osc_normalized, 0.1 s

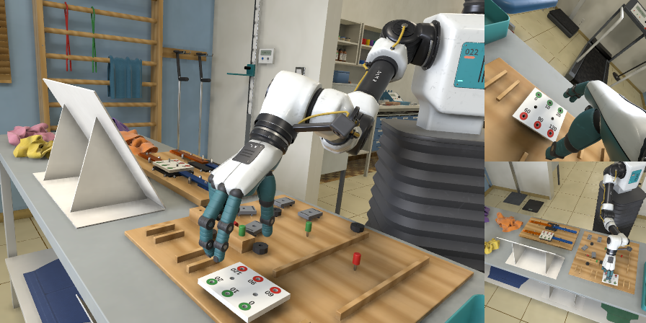R 621 -473 88, 0 1 -100, 83 -56 0, 91, tips 15 -6 125, 24 100 126, 6 100 125, -10 40 66, -21 39 60. Base. Camera 1080 -404 315, -96 -16 -24, -18 98 7

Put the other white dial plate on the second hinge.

[0.036, 0.013, -0.033, -0.004, 0.002, -0.013, -0.90, 0.000, 0.000, 0.000, 0.000, 0.000, 0.000, 0.000, 0.000, 0.000, 0.000, 0.000, 0.000, 0.000, 0.000, 0.000, 0.000, 0.000, 0.000]
